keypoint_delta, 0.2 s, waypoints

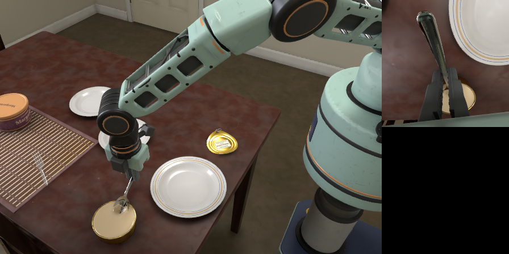R -141 638 505, 2 100 5, 92 0 -38, 8. Camera 1445, 0 67 74, 100 0 0

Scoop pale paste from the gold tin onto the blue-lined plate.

R497507495505501488491501494
